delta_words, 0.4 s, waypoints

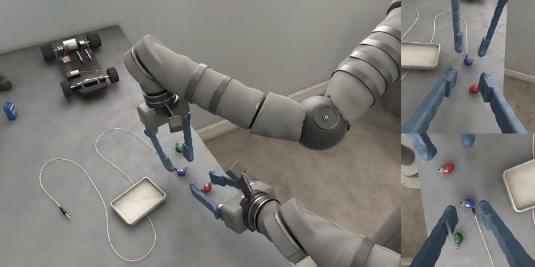R -37 668 530, 20 96 -18, -84 7 -53, 35. L 27 647 446, -53 50 68, 79 0 62, 36. Camera 711, 2 74 67, 100 -2 0

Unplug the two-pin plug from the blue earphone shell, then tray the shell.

R left 8 up 12 away 12 tipnear 13 cw 4 tipright 15 open 3 L left 29 down 9 away 37
